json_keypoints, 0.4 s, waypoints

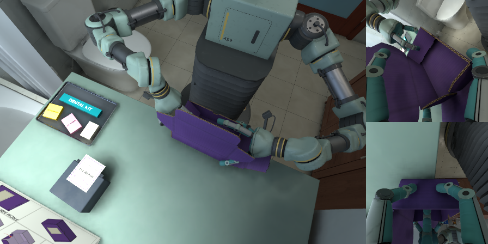R 472 -94 44, 3 45 -89, -83 51 23, 47, tips 0 -33 146, 27 14 145, -27 16 145. L 481 77 79, -4 -89 -45, -86 26 -45, 142, tips 0 90 141, 75 -43 144, -82 -47 140. Base. Camera 770 7 745, -38 -11 -92, -38 93 4
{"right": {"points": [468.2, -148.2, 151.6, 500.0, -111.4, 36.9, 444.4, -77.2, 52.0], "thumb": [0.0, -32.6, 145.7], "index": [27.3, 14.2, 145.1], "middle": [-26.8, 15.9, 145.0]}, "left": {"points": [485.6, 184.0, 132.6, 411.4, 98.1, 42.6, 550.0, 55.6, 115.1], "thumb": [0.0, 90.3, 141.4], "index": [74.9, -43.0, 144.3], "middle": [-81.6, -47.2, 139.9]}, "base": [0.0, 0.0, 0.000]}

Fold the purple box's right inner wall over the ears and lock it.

{"right": {"points": [472.1, -112.6, 147.7, 494.8, -108.2, 27.1, 451.7, -79.3, 31.3], "thumb": [0.0, -26.6, 144.7], "index": [19.6, 11.1, 144.0], "middle": [-18.4, 10.7, 144.1]}, "left": {"points": [485.8, 183.8, 132.2, 411.5, 97.9, 42.3, 550.0, 55.1, 115.0], "thumb": [0.0, 88.3, 142.4], "index": [74.9, -42.9, 144.4], "middle": [-76.9, -44.1, 142.9]}}
